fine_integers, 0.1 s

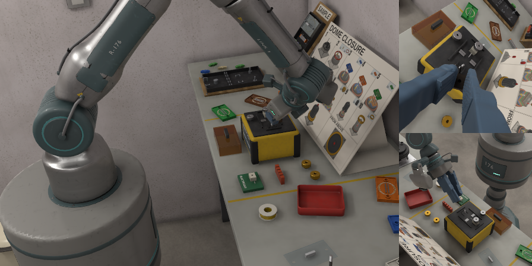R 561 38 153, 8 69 -72, 95 16 27, 13. Camera 41 -938 806, 24 81 -53, 93 -35 -10
56063,3785,15311,-15756,-20736,-9141,1343

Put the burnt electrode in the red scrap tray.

55476,-1045,14943,-9897,-22924,-7265,800
